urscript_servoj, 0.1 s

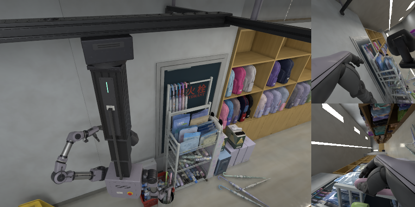R joints 3 4 36 41 93 98, 349 -420 736, 69 -2 72, 1 -100 -3, 11, tips 15 33 124, 22 59 126, 5 58 126, -11 52 122, -29 54 110. L joints 49 137 109 -2 59 164, 202 214 1524, 34 -47 -81, -69 46 -56, 96, tips 15 12 123, 26 -105 124, 5 -106 125, -16 -106 122, -40 -102 103. Torso joints 391. Base. Camera -881 -302 2579, 84 5 -55, 6 -100 1
servoj([0.0486, 0.0651, 0.6237, 0.7074, 1.6244, 1.7189]) # right
rq_move(226) # right
set_thumb([0.015, 0.033, 0.124]) # right
set_index([0.022, 0.059, 0.126]) # right
set_middle([0.005, 0.058, 0.126]) # right
set_ring([-0.011, 0.052, 0.122]) # right
set_little([-0.029, 0.054, 0.110]) # right
servoj([0.8610, 2.3837, 1.8942, -0.0267, 1.0380, 2.8566]) # left
rq_move(0) # left
set_thumb([0.015, 0.012, 0.123]) # left
set_index([0.026, -0.105, 0.124]) # left
set_middle([0.005, -0.106, 0.125]) # left
set_ring([-0.016, -0.106, 0.122]) # left
set_little([-0.040, -0.102, 0.103]) # left
set_torso([0.391])
set_base([0.000, 0.000, 0.0000])

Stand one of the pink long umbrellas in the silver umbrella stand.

servoj([0.0532, 0.0647, 0.6144, 0.7081, 1.6264, 1.7217]) # right
set_index([0.021, 0.059, 0.125]) # right
set_middle([0.005, 0.058, 0.125]) # right
set_ring([-0.011, 0.053, 0.122]) # right
servoj([0.8614, 2.3829, 1.8949, -0.0275, 1.0379, 2.8572]) # left
